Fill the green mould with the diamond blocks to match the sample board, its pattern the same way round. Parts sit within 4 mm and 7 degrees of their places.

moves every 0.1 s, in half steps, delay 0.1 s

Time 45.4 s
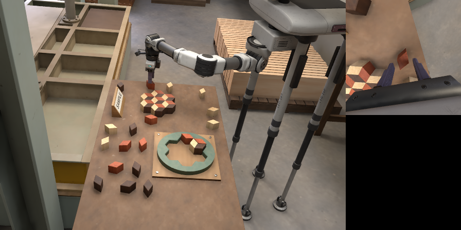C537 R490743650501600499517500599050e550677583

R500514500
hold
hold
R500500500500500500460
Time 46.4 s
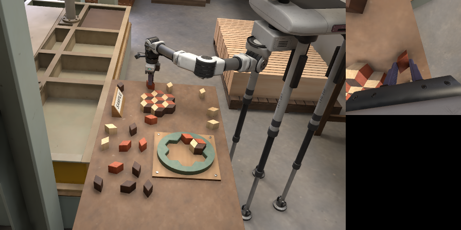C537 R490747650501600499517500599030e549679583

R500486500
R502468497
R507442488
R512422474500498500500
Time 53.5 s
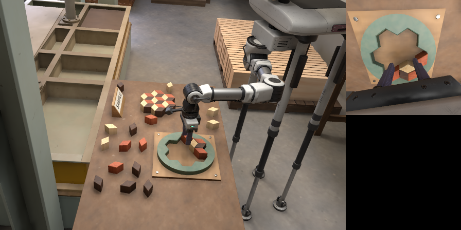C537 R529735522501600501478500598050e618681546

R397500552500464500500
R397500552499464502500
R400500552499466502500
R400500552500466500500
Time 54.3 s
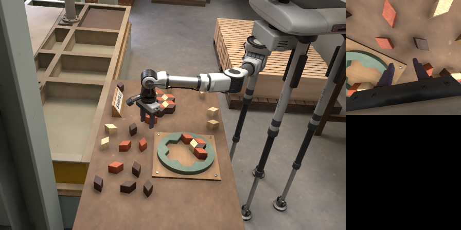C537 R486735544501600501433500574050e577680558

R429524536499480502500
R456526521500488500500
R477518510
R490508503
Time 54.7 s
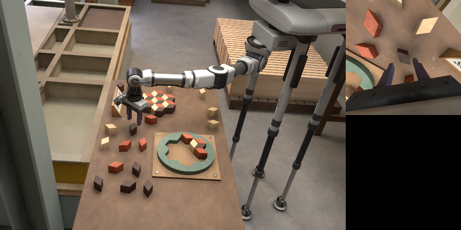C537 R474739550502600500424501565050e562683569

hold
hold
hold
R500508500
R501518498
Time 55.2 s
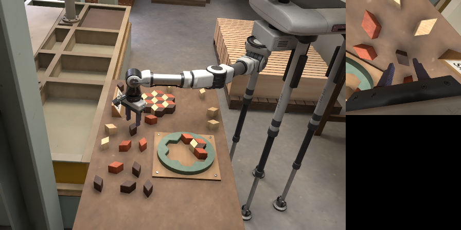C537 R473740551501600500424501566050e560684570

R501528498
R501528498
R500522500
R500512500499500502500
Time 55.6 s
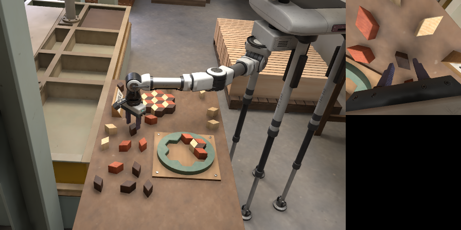C537 R473745550501600500425501566050e561686569

R500506500
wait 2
R500500500500500500460
R500500500500500500460
R500500500500500500460
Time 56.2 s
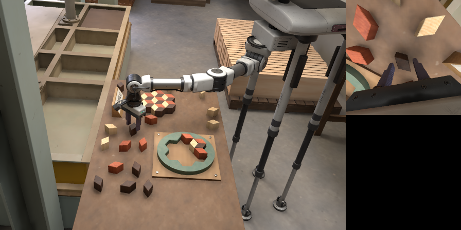C537 R473747550501600500425501566050e561687569

hold
R500500500500500500460
hold
hold
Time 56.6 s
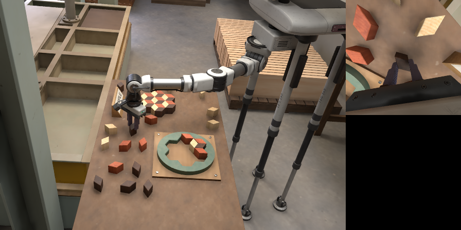C537 R473747550501600500425501566030e561687569

hold
R501492498
R501478498
R507454498500506500500
R516428495500512500500
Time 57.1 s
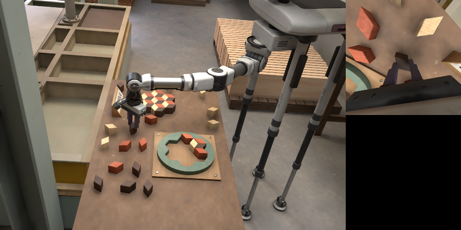C537 R473744550501600500425501566030e561686569

R535418487500520500500
R559426479501528498500
R579448470501534498500
R594474464503538500500
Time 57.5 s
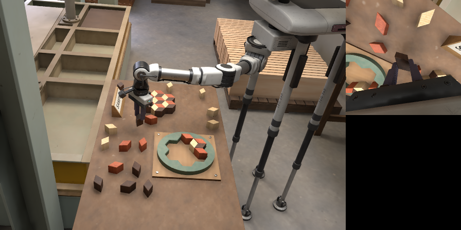C537 R482728547501600499437501577030e569678564

R602494460500540500500
R604502459500540500500
R604502459501540498500e600508461
R606502458501540498500
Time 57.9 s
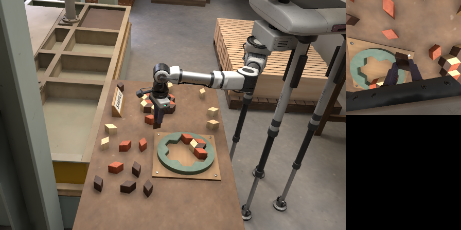C537 R503726539500600499461501592030e589675553

R603502458501540498500
R600502461501538498500
R587512466501534498500
R569526472501528498500
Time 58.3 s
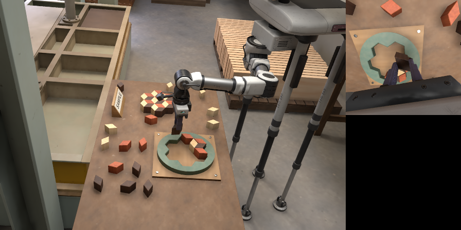C537 R524727530501600500488500599030e610677547

R546532483501520498500
R525524491500512500500
R511514496
hold
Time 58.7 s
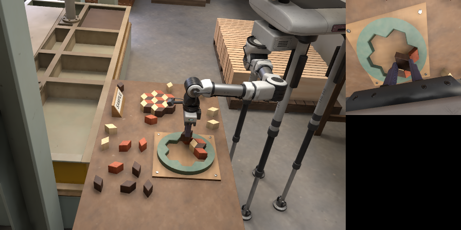C537 R533732527501600500501500600030e620680546

hold
hold
R500502500
R498506499
R498510499
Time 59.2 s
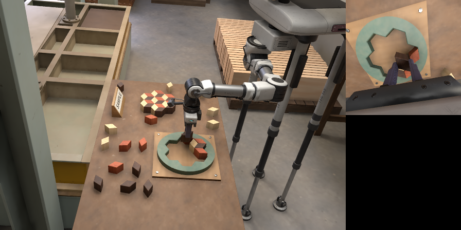C537 R533733527501600500501500600030e620680546

R499512502
R502512501
R500510500
R502510501
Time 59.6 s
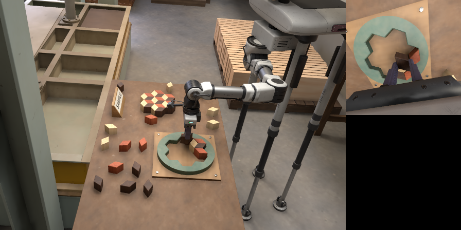C537 R533735527501600500501500600030e620681546

R503510502
R508508503
R508506503
R506508505
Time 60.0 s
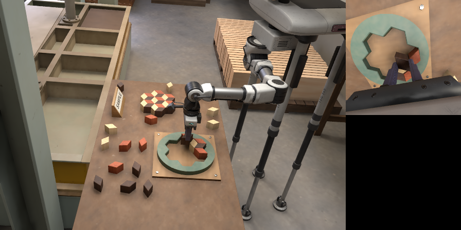C537 R534737528501600500501500600030e621682546

R506508505
R505508504
R503508502
R502510501
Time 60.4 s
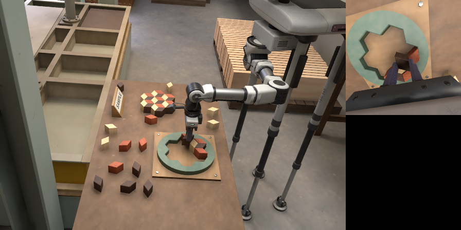C537 R535739528501600500501500600030e623683546

R500512500
R498512499
R497510498
R497508498
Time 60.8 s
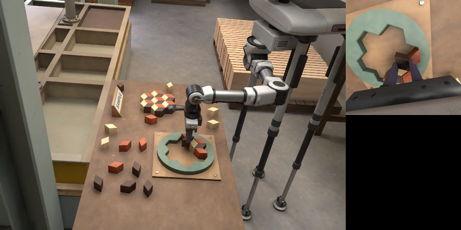C537 R535741528501600500501500600030e623684546

R498506499
R500504500500500500510
hold
hold
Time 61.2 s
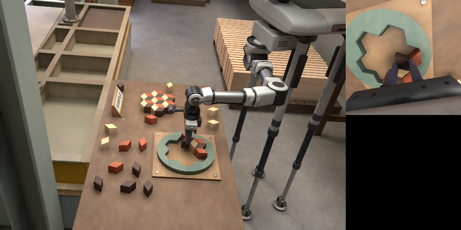C537 R535742528501600500501500600030e623685546

hold
hold
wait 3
R500490500
R499480504
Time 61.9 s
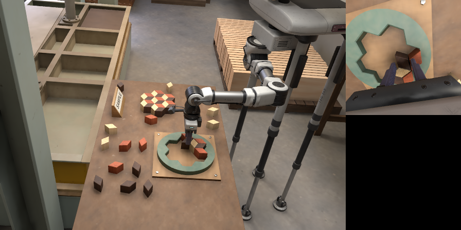C537 R535742528501600500501500600040e623685546

R498468519500496500500
R495462536500492500510
R490472563500486500500
R486488587500482500500
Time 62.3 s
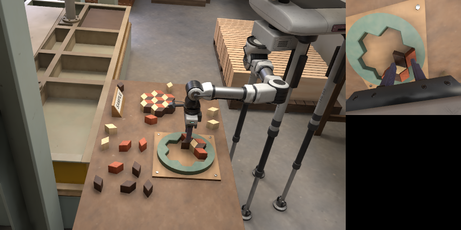C537 R534736532501600500498500600040e623682546

R484498603500478500500
R482500609500476500500
R481500614501476498500e472496501
R481500614501476498500e466496502
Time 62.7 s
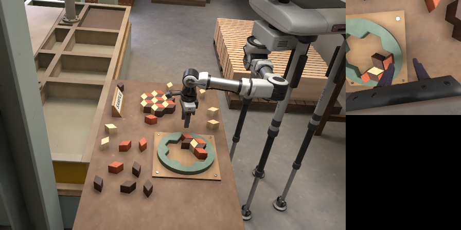C537 R531735552501600499483501599050e621679546

R482500612500474500500e459492504
R482500612500474500500
R481500614502476501500
R481500614502476501500
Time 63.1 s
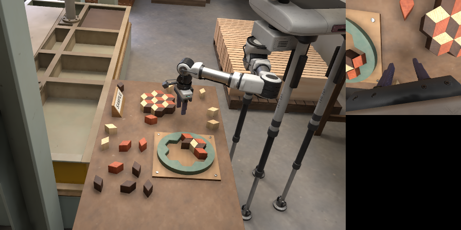C537 R527735576501600499465501594050e612677547

R482500612500474500500
R482500612501474498500
R481500614503476500500
R481500614502476501500e421492527
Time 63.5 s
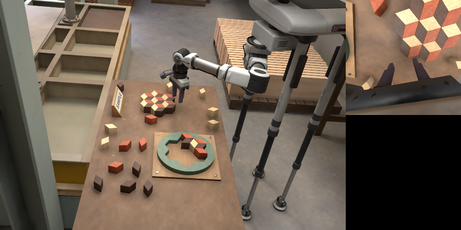C537 R524735599501600500449501586050e599674550

R482500612500476500500e420490532
R482500612500476500500e416490541
R482502612500476500500
R482504609502478501500
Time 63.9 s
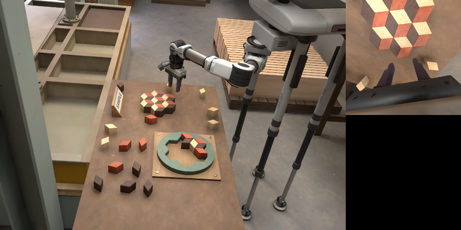C537 R520735623501600500435501576050e581671558

R484514596502482501500
R487522579500486500500
R492522550500490500500
R496518525
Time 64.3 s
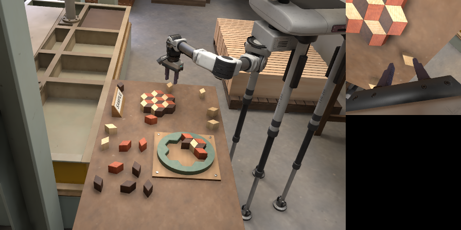C537 R517738643501600500425501566050e566670568

R498510509
hold
hold
hold
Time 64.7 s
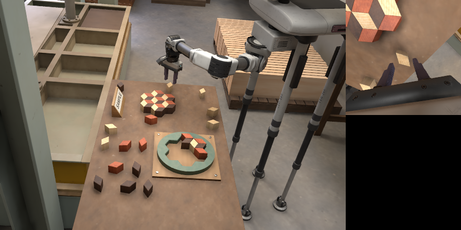C537 R517740646501600500424501565050e563670570

R500508500
R500518500
R500528500
R500528500
R500522500
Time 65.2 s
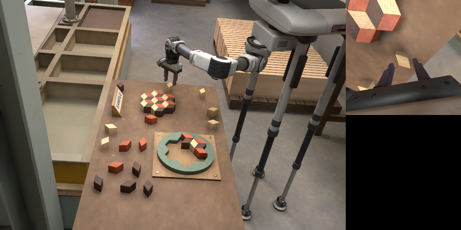C537 R517743646501600500424501565050e563672570

R500512500
R500506500
hold
hold
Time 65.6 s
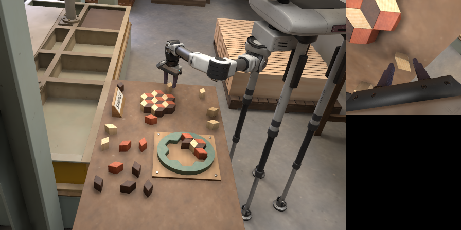C537 R517746647501600500424501565050e562673570

R500500500500500500460
R500500500500500500460
R500500500500500500460
hold
R500500500500500500460
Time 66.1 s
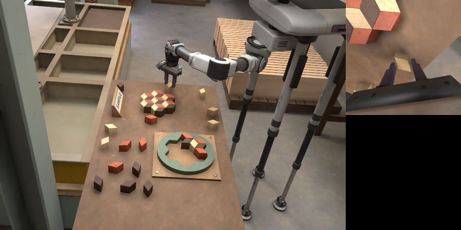C537 R517747647501600500424501565034e562674570

hold
R500498500
R501486498
R501468496
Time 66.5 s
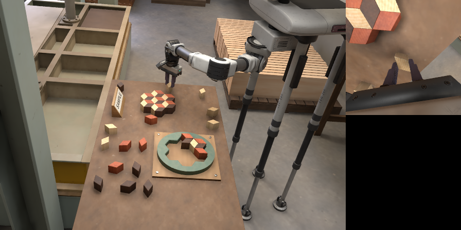C537 R517746647501600500424501565030e562673570

R503440487
R504422472500498500500e531472483
R505420448
R509436423501496498500
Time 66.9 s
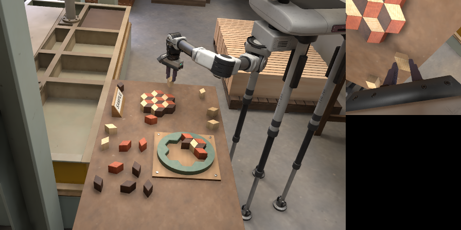C537 R517733642500600500423500564030e566669568

R510462405501496498500
R512486393500496500500
R509498386498494499500
R511502385498494499500
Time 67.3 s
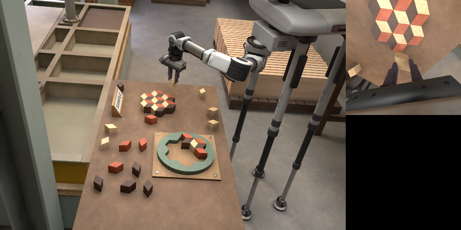C537 R519726622501600501422500562030e581667559

R512502386500496500500
R512500386500496500500
R512498386500494500500
R512500386497494500500
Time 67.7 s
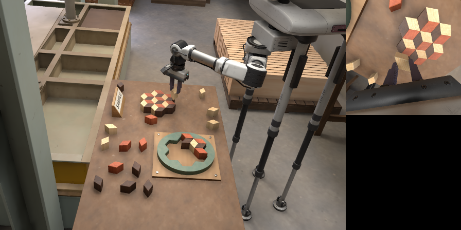C537 R521726598501600501419500559030e596669552

R512502386497496500500e555516484
R511500387500496500500
R511500387500496500500
R512500386498494499500
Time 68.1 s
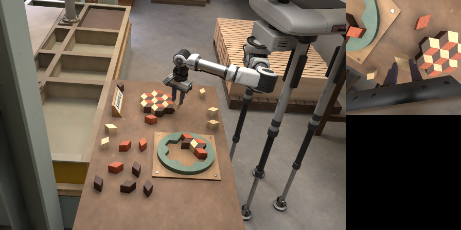C537 R523726574501600501417500556030e608672549

R512500386
R511500387499496502500
R511502390499494502500
R512504396
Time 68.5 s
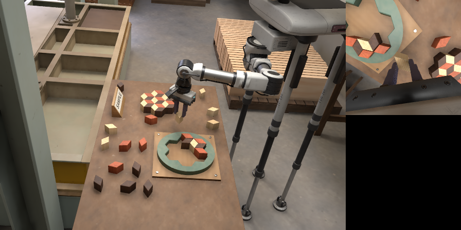C537 R525727550501600501416500553030e615673548

R509516413498496499500
R507528435
R502528461
R502520481499498502500
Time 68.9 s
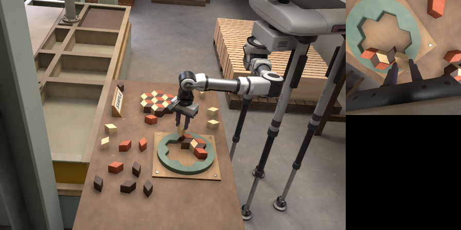C537 R527731534501600501414501551030e616676547

R499510494
hold
hold
hold
R500502500
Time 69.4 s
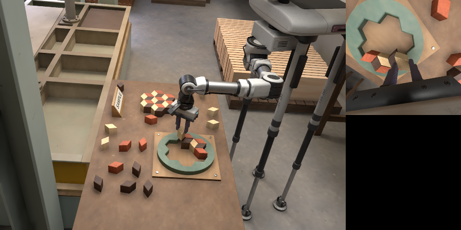C537 R527733532501600500414501551030e616678547

R500506500
R500510503500500497500
R500512503
R500512500
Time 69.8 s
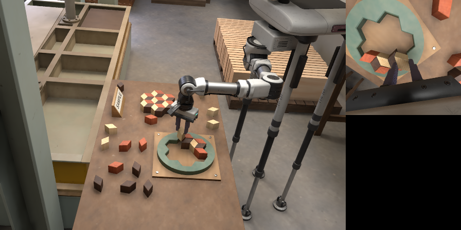C537 R527734533502600500414501551030e616678547

R501510498
R503510500
R504510501
R504510501
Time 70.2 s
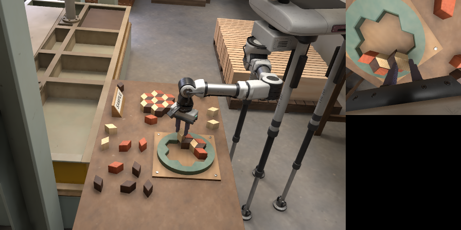C537 R528736533502600500414502551030e616679547

R504510501
R504510501
R503510500
R501510498
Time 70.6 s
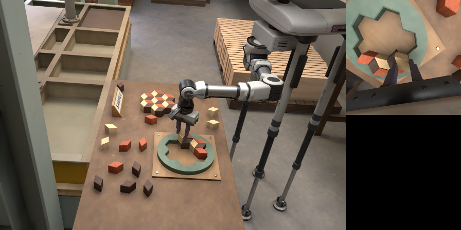C537 R529739533502600500414502551030e617680546

R500510500
R500510500
R500512500
R498512499
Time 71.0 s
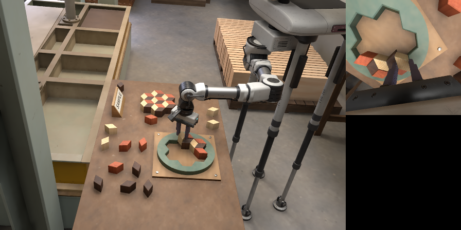C537 R529741533502600500414502551030e617681546

hold
R500504500500500500510
hold
hold
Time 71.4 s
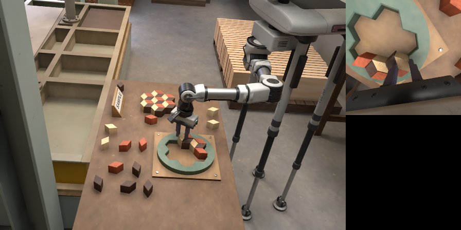C537 R528742533502600500414502551030e617682546

hold
hold
hold
hold
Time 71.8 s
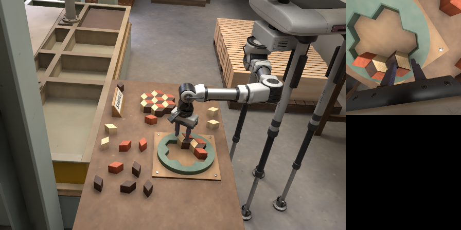C537 R528742533502600500414502551040e617682546

hold
R500490500
R498480503
R489468514
R477464530500500500510
R459472554
